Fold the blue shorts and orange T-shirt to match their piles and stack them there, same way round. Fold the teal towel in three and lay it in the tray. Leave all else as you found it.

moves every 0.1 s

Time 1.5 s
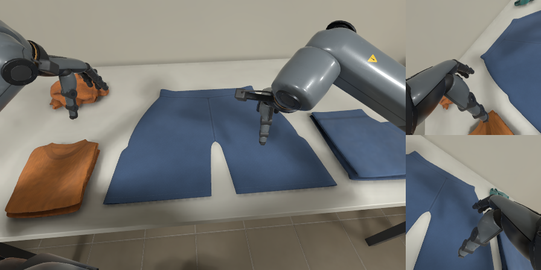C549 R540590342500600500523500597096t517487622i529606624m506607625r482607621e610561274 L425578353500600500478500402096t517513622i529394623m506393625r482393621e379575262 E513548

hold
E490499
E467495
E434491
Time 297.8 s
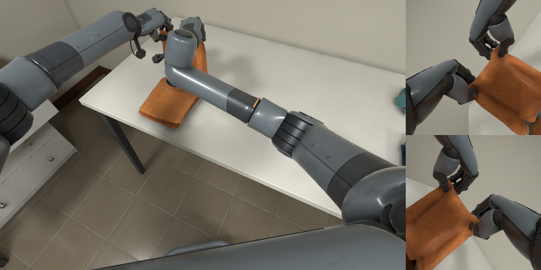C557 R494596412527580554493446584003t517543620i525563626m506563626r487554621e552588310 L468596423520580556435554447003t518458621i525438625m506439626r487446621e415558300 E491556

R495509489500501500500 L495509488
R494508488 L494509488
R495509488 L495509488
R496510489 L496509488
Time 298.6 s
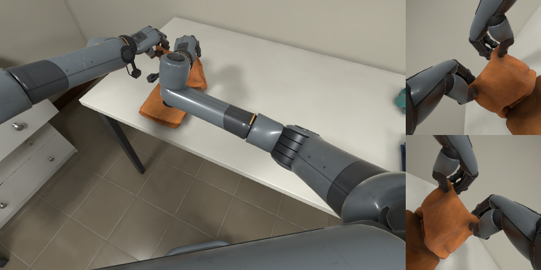C557 R489605402527579555494445583003t517543620i525563626m506563626r487554621e552594306 L463605413521579557435555447003t518458621i525438625m506439626r487446621e405556294 E491556

R495509489501500500500 L495510488e494481499
R496510489 L496509489
R496510488 L496510488
R495510488 L496510488
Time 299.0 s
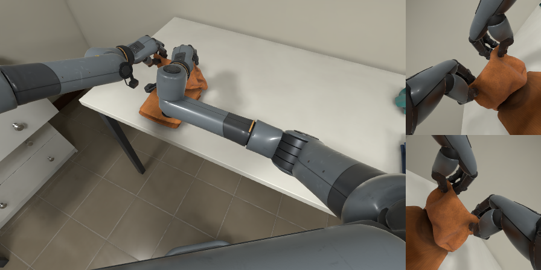C557 R487609397527579555494444583003t517543620i525563626m506563626r487554621e552596304 L461609408521579557435555448003t518458621i525438625m506439626r487446621e402550293 E491556

R495509488501500499500 L495509488501500500500
R495510488 L495510488
R495510488 L496510488
R495509489 L496510488
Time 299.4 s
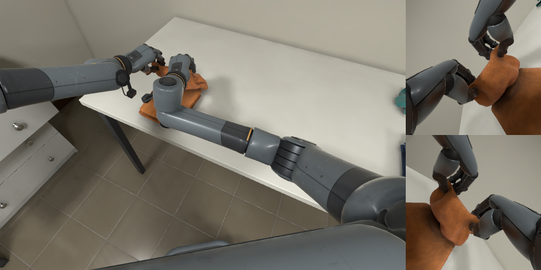C557 R485614392528578556493443582003t517543620i525563626m506563626r487554621e552599301 L459614403521579558435556448003t518458621i525438625m506439626r487446621e400548292 E491556

R496510489501500500500 L495509488501500500500
R496510488 L496509488501500499500
R495509488 L496510488
R495509488 L495509488
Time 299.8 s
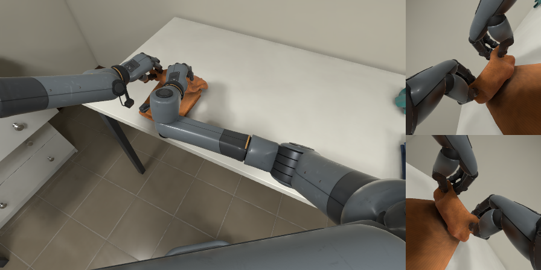C557 R483618387528577557493443582003t517543620i525563626m506563626r487554621e552601299 L457618398522578559436557449003t518458621i525438625m506439626r487446621e397548289 E491556

R495509488 L495509488
R495509489501500499500 L496508488501500500500
R496508489 L496508489
R496508489 L496509489
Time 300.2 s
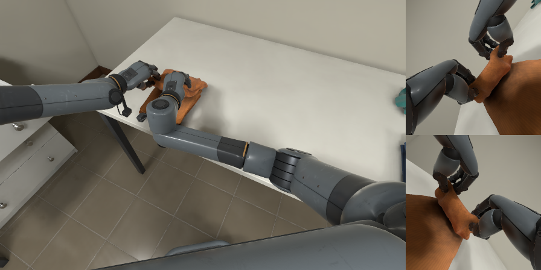C557 R481621383529577557493442581003t517543620i525563626m506563626r487554621e551603296 L455621394522577560436557449003t518458621i525438625m506439626r487446621e394549287 E491556

R495508489 L495508489
R495508489 L495508489
R496508489 L496508489501500500500
R496508490501500500500 L496508489
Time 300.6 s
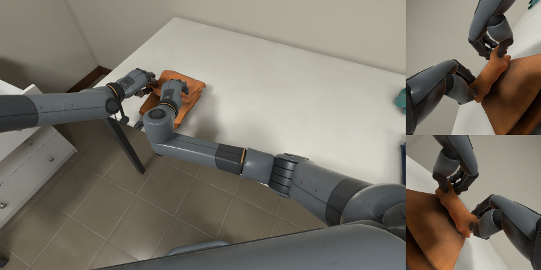C557 R479625378529577557492442581003t517543620i525563626m506563626r487554621e550605294 L453625389522577560436558449003t518458621i525438625m506439626r487446621e392550284 E491556

R496507490e499502499 L496507490
R496507490 L496506490
R496506491 L496506490501500499500
R496506490501500500500 L496506491
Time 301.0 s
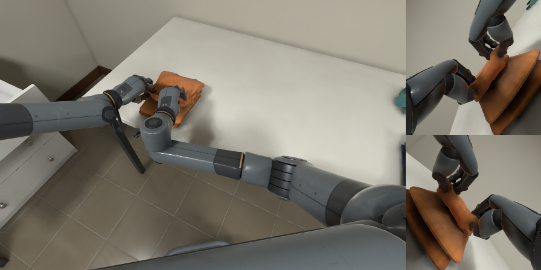C557 R477628374528576558492441581003t517543620i525563626m506563626r487554621e549606293 L451628385522576561436558450003t518458621i525438625m506439626r487446621e389551282 E491556

R496506490 L497507491
R497507491 L497506491
R497506492 L497506491501500500500
R498503495501500499500 L498503495i498523491
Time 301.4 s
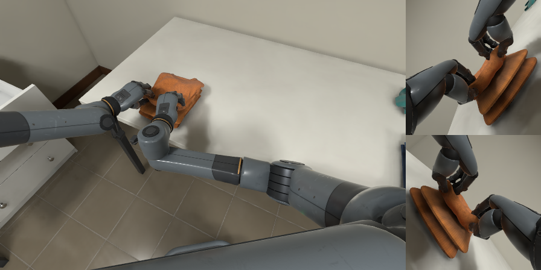C557 R475631370529576559492440580003t517543620i525563626m506563626r487554621e549607291 L449631380522576561437559450003t518458621i525438625m506439626r487446621e387552280 E491556

R499501498
L500500500t503474487
Lm500513494
hold
Lm500514494r500502500
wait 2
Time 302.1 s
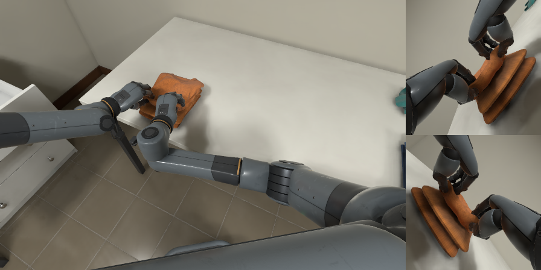C557 R475631369529575559492440580003t517543620i525563626m506563626r487554621e548607291 L449631380523576562437559450003t518459621i525438626m506440626r487447622e387553279 E491556

hold
Li498523490
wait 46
R500500498500501500500 L499500498500501500500
R499501495 L499501496
R499502493501502500500 L499502495501501500500
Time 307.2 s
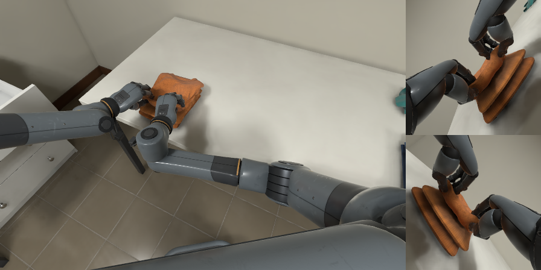C557 R475631368530575559493440580003t517543620i525563626m506563626r487554621e548607290 L449631380523576561436559451003t518459621i525438626m506440626r487447622e387553279 E491556

R499502493 L499502494501502500500
R498502493501501499500 L499503494
R498502493501502499500 L499503495501502499500
R498503493 L499503495
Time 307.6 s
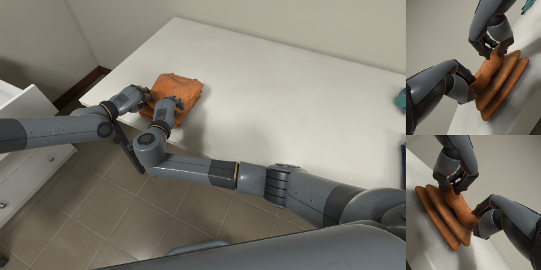C557 R475632366532574559494439579003t517543620i525563626m506563626r487554621e546608289 L449632378524575562435560453003t518459621i525438626m506440626r487448622e386554277 E491556

R498503493500501500500 L498504495501501500500
R499503494501502500500 L499504495501502500500
R499503495 L499503496
L499502497t503473486
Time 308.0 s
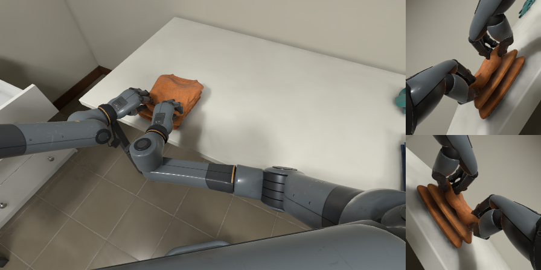C557 R474633363533573560496438578003t517543620i525563626m506563626r487554621e545609288 L449633376527574562435561456003t519459621i525438626m506440626r487448622e385555276 E491556

R499501499
R500501500
hold
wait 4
R500499500500500499500 L500500500
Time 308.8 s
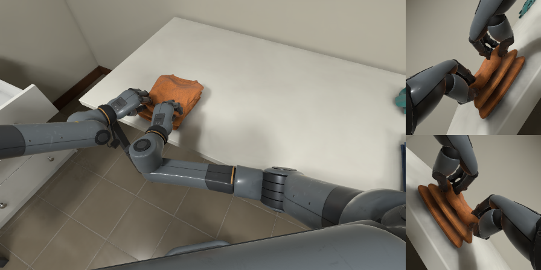C557 R474633363533573560496438578003t517543620i525563626m506563626r487554621e545609288 L448633375527573562435561456003t519459621i525438626m506440626r487448622e385555276 E491556

R500497500 L500498500
R499496500 L500497500
R500496500 L500497500
R500497499 L500498499
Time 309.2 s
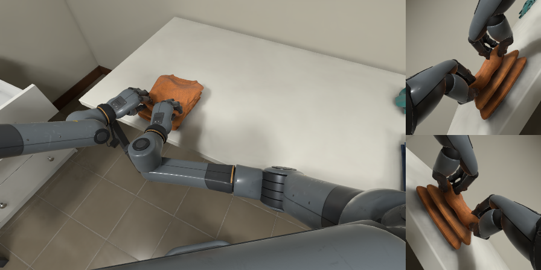C557 R474632363534573560495438578003t517543620i525563626m506563626r487554621e545608288 L448632375527574562435561456003t519459621i525438626m506440626r487448622e385554276 E491556

R499499498 L499498497
R498500496 L498499496
R498499495 L498500496
R499499497
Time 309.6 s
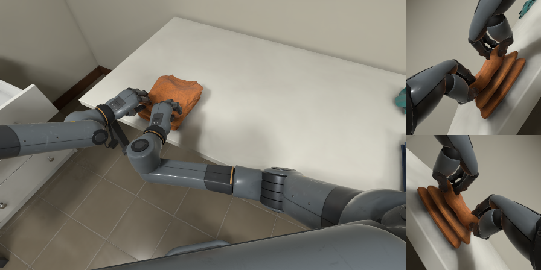C557 R473632362534573559495438578003t517543620i525563626m506563626r487554621e544609288 L448632374527574562435561455003t519459621i525438626m506440626r487448622e384553275 E491556

hold
hold
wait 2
L501499500
hold
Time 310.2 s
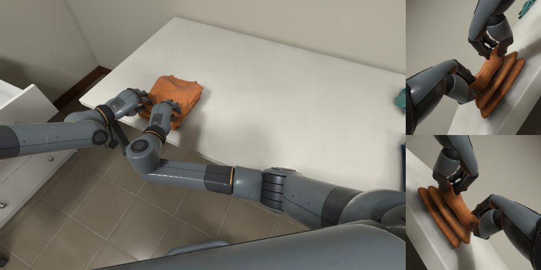C557 R473632361534573559495438578003t517543620i525563626m506563626r487554621e544609288 L448632374527574562435561456003t519459621i525438626m506440626r487448622e384553275 E491556

hold
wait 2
R500499500t504522489i498477491m500487494 L500499499t502476488i498521491m500512494
Rt503516494i498482494m500490496r500501500 L500498499t501483493i499517494m500510496r500499499
R500498499t501501500i499491497m500495498r500505500 Lt499497499i499508497m500504497r499494499
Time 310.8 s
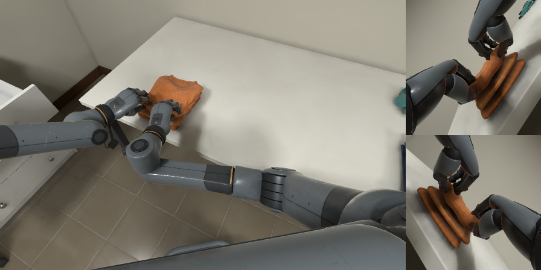C557 R473631361534573559495438578004t517543621i525563626m506563626r487555621e544609288 L448631374527574562435561455003t519459621i525438626m506440626r487447621e384553274 E491556

R500498499t500490503i500499499m500499499r499508500 L500498500501500500500t498509502i500500499m500498499r499490500
Rt500490503i500499499r499506500 Li500501499m500499499r499493500
R500499500t500488502i500503499m500503499r499506500 L499498500t499511501i500496499m500494499r499493500
R500498500t500493500i500501499m500501499r500502500 Lt499506501i500498500m500497500r500497500
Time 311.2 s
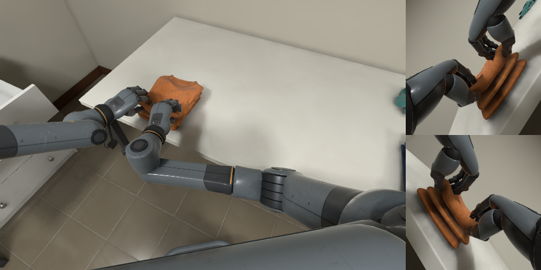C557 R473631361534573559495438578015t517531624i525562625m506563625r486562621e544609288 L448631374527573563435562456015t517469623i525438625m506438625r486438621e384553274 E491556

Rt500494500i500505500m500505500r500505500 L500498500t500508500i501494500m500495500r500495500
R501499500t500498499 Lt500503500i500496500
Lt500501500i500498500
R500499499 Lt500498500
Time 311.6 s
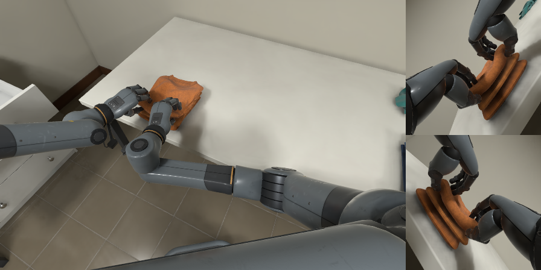C557 R473630361534573560495438578025t517526623i525567625m506567625r486567621e545609288 L448630374527573563435562456026t517475624i525433625m506433625r486433621e383553274 E491556

hold
hold
hold
R498500497 L499500496t500501500i500499500r500499500
R497500493t500499501i500501500m500501500r500501500 L497499492m500499500r500498500
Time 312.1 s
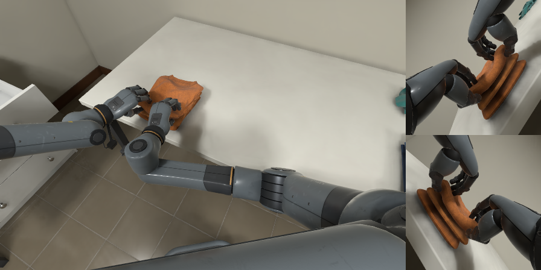C557 R473630360534573560495438578025t517526623i525567625m506567625r486567621e544609287 L447630373527573563435562456024t517474624i525433625m506433625r486433621e383552273 E491556

R496500491 L495499490i500499500
R495500491t500499500i500501500m500501500r500502500 L495499491t500501500i500499500m500499500
R495500490i500501500 L496500491m500499500
R495500490t500499500i500501500m500501500e498500500 L496500490t500501500i500499500m500499500r500499500e497494495
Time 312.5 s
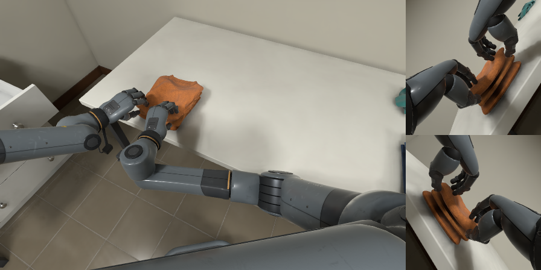C557 R470630356534573560495438578027t517525623i525569625m506569625r485569621e543609286 L445630368527573563435562456027t517475624i525431625m506431625r485431621e381551270 E491556

R495499489 L495499489499500500500t500501500i500499500m500499500
R496498489499500500500t500499500i500501500m500501500r500501500 L495498489t500501500i500499500m500499500r500499500
R495497488498500500500 L495498488498500501500t500501500
R495496488498500501500 L495496488498500501500
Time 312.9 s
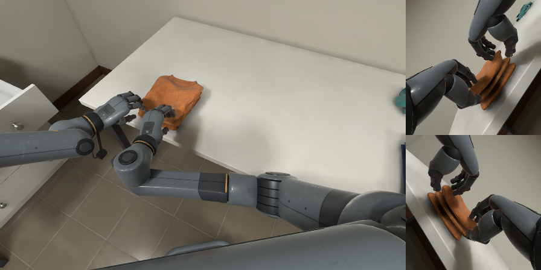C557 R468629351534574558496439579029t517524624i526570625m506570625r485570621e542610285 L443629363526575561434560455029t516476624i526431625m506430625r485430621e379548267 E491556

R495495491497500502500 L496494491497500501500
R497495494497500502500 L497494494496500501500
R499493496496500502500 L498493496496501502500
R500491496495500502500 L498491497496501502500
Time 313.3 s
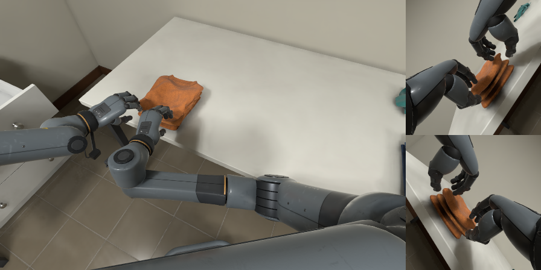C557 R467627348531578554497444583029t517524624i526570625m506570625r485570621e541610284 L441626360524578557433556452029t516476624i526430625m506430625r485430621e378544264 E491556

R500489497495500502500 L499489498495500502500
R500488497495500502500 L498488499495500503500
R501488497496500502500 L498488499495500503500
R502488498496500502500 L498487499495500502500
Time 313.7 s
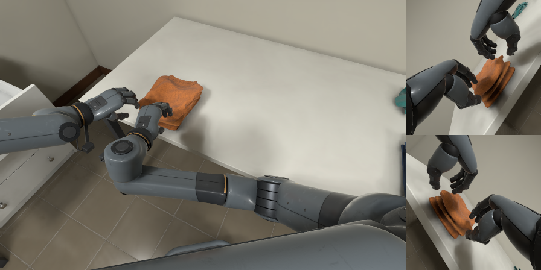C557 R467622347528583549499450586029t517524624i526570625m506570625r485570621e540611283 L440621360521583551431550447029t516476624i526430625m506430625r485430621e377539262 E491556

R502487499496500502500 L499487500496500502500
R501488499496500502500 L499488500497500501500
R500493499 L500493500498500501500
hold
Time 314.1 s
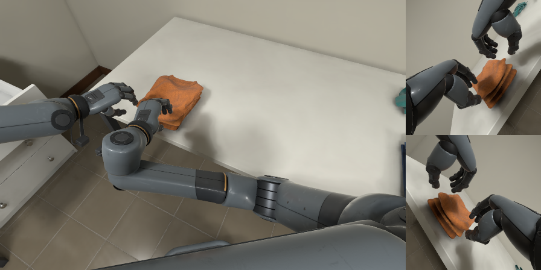C557 R467618346527585545500454589029t517524624i526570625m506570625r485570621e540610283 L439618360519586548430546446029t516476624i526430625m506430625r485430621e377535261 E491556

hold
R501500501
R502499501
R510494504498497501500
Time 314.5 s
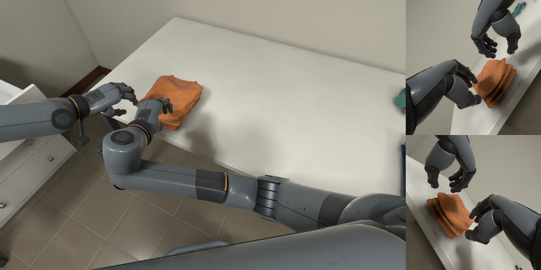C557 R468617346526586545499454589029t517524624i526570625m506570625r485570621e540610283 L439618360519586548430546446029t516476624i526430625m506430625r485430621e377535261 E491556

R520488507497495503500e523501503
R526486509496494504500e529501503
R528485511496493504500
R530485512496492504500
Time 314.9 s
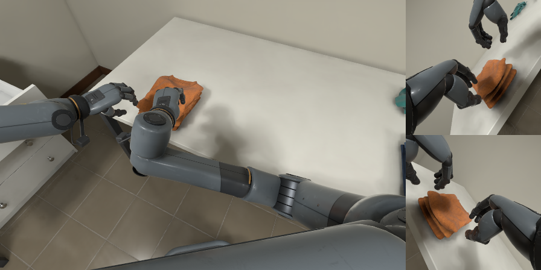C557 R479611351517589541493459591029t517524624i526570625m506570625r485570621e551611284 L439618360519586548430546446029t516476624i526430625m506430625r485430621e377535261 E491556

R531487513495492504500
R532489514495492503500
R533490515495493503500
R534491516495493504500e530496497
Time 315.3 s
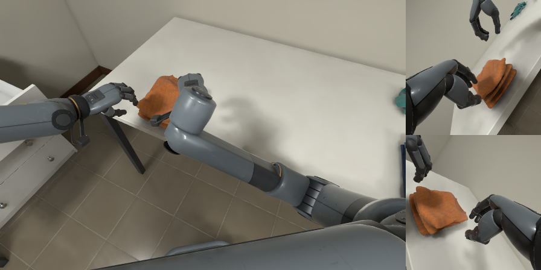C557 R491607356508593536485465592029t517524624i526570625m506570625r485570621e564611282 L439618360519586548430546446029t516476624i526430625m506430625r485430621e377535261 E491556

R533492516496493504500e531495497
R533493516496493504500
R532493516496493504500
R531495516496494503500
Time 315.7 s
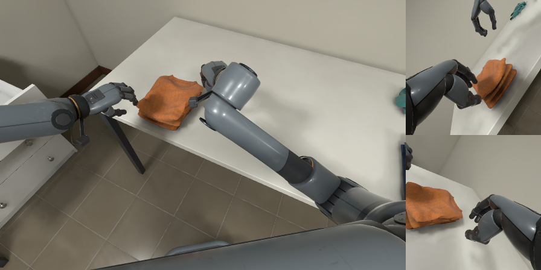C557 R507604364498595530475471592029t517524624i526570625m506570625r485570621e577609281 L439618360519586548430546446029t516476624i526430625m506430625r485430621e377535261 E491556

R529496516497494503500
R527498516497494503500
R524499514497495502500
R515499508498497501500
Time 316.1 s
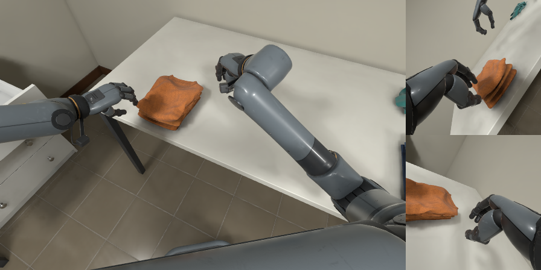C557 R518603370492597525469474591029t517524624i526570625m506570625r485570621e584606279 L439618360519586548430546446029t516476624i526430625m506430625r485430621e377535261 E491556

hold
R500500500
hold
hold
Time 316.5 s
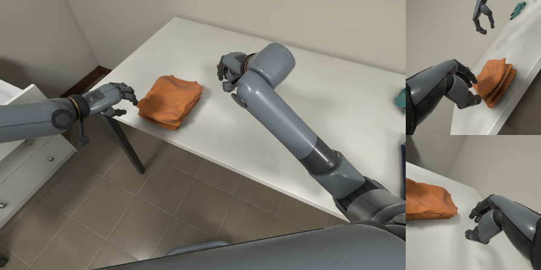C557 R518603370492597524468474591029t517524624i526570625m506570625r485570621e585606279 L439618360519586548430546446029t516476624i526430625m506430625r485430621e377535261 E491556

L503500499499501499500
L507499497496502498500
L512499494494503498500
L517498491491504497500
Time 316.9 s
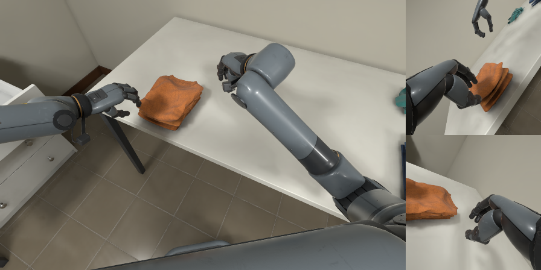C557 R518603370492597524468474591029t517524624i526570625m506570625r485570621e585606279 L444618358523588541429544445029t516476624i526430625m506430625r485430621e377536261 E491556

L519497488488504497500e496513496
Re499500500 L516496486486502498500e496514494
L512494487485500500500e496515492
Re502499500 L505493489485496503500e496517491
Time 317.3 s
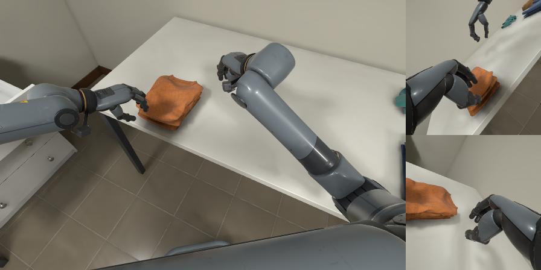C557 R518603370492597524468474591029t517524624i526570625m506570625r485570621e585606279 L450616351525595520429532437029t516476624i526430625m506430625r485430621e375542258 E491556

L497491492486491505500e495516490
Re500499500 L489488496488487506500e496515488
Re498501500 L482486499490483506500e497515487
L476485502493480507500e497513487
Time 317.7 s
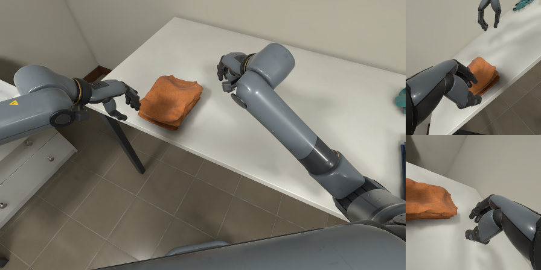C557 R518603370492597524468474591029t517524624i526570625m506570625r485570621e585606279 L443611350513599508443514419029t516476624i526430625m506430625r485430621e374549253 E491556

L474484503496479506500e498511489
L475484503498480505500e498509489
L478485502499483504500e499507492
L482488502500487503500e499505493
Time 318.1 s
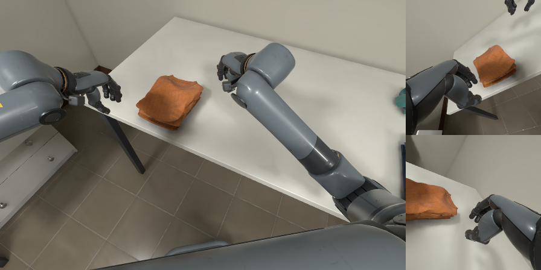C557 R518603370492597525468474591029t517524624i526570625m506570625r485570621e585606279 L432604351504600508468508406029t516476624i526430625m506430625r485430621e373553248 E491556

L489493501501492502500e500503497
hold
hold
L501500500500500500500
hold
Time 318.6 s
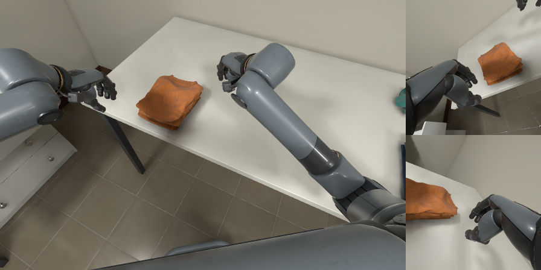C557 R518603370492597524468474591029t517524624i526570625m506570625r485570621e585606279 L430603351502600508473509404029t516476624i526430625m506430625r485430621e373554247 E491556

hold
B500500497
B500500491
B500500483
B500500475
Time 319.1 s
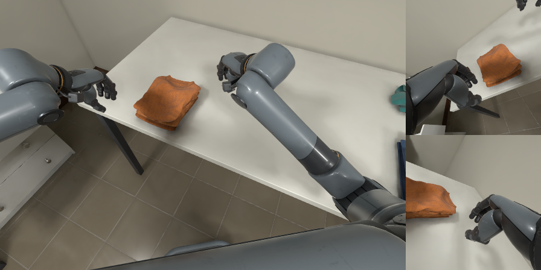C557 R518603370492597525468474591029t517524624i526570625m506570625r485570621e585606279 L430603351503600509473509404029t516476624i526430625m506430625r485430621e373554247 E491556

R502500500 B500500468
B500500462
L501500501 B500500456
B500500451
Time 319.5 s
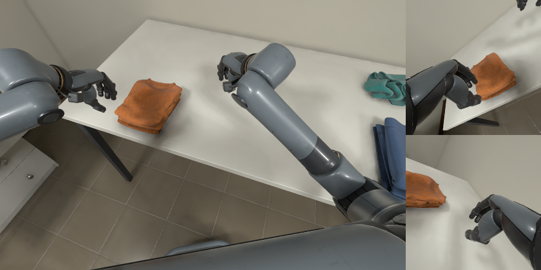C557 R519603370492597524468474591029t517524624i526570625m506570625r485570621e586606278 L430603351502600508473509404029t516476624i526430625m506430625r485430621e373554250 E491556

R501500500 B500500445
B500500440
L501499500 B500500435
B500500431
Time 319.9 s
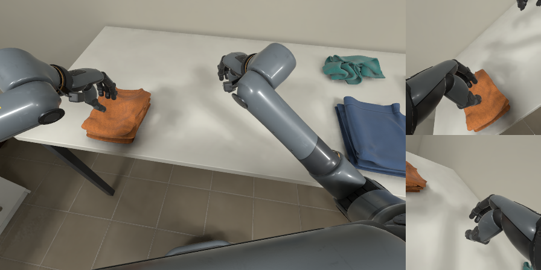C557 R519603370492597524468474591029t517524624i526570625m506570625r485570621e585606279 L431603351502600508473509404029t516476624i526430625m506430625r485430621e373554247 E491556

R501500499 B500500427
R501500499500501500500 B500500424
L501500499 B500500421
B500500419
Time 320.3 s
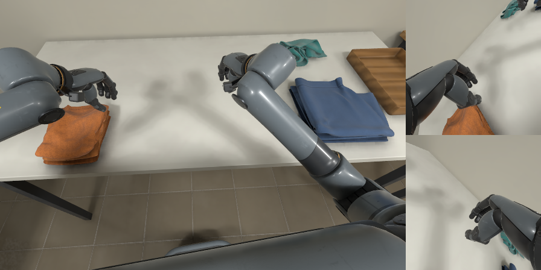C557 R519603370492597524469474592029t517524624i526570625m506570625r485570621e585606279 L431603351502600508473509404029t516476624i526430625m506430625r485430621e373554247 E491556

B500500417
B500500416
B500500416
B500500416
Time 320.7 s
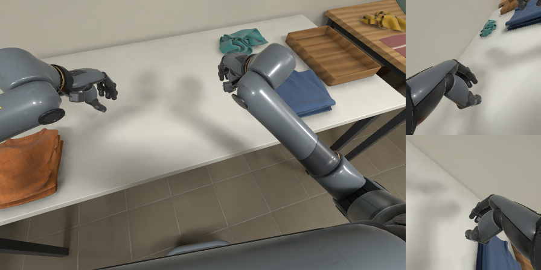C557 R519603370492597524469474592029t517524624i526570625m506570625r485570621e585606279 L431603351502600508473509404029t516476624i526430625m506430625r485430621e373554247 E491556

B500500417
B500500419
B500500421
B500500424
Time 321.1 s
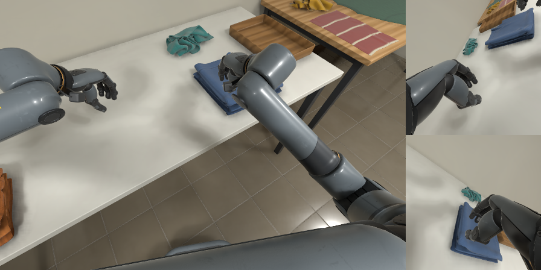C557 R519603370492597524469474592029t517524624i526570625m506570625r485570621e587606276 L431603351502600508473509404029t516476624i526430625m506430625r485430621e373554251 E491556

B500500427
B500500431
B500500436
B500500441
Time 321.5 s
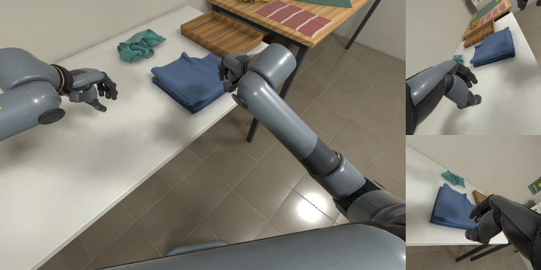C557 R519603370492597524469474592029t517524624i526570625m506570625r485570621e585606279 L431603351502600508473509404029t516476624i526430625m506430625r485430621e373554247 E491556

B500500447
R499500500 L499500500 B500500452
B500500458
R499499500 L499500499 B500500464
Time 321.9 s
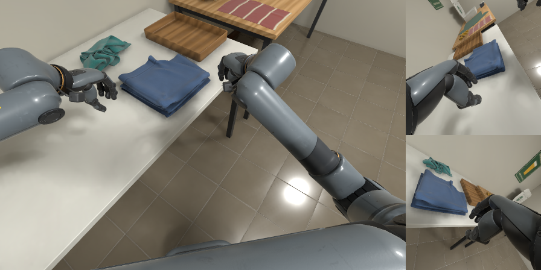C557 R519603370492597524469474592029t517524624i526570625m506570625r485570621e585606279 L431603351502600508473509404029t516476624i526430625m506430625r485430621e373554247 E491556

B500500471
B500500478
R499500500 B500500485
R498500500500499500500 L499500499 B500500492
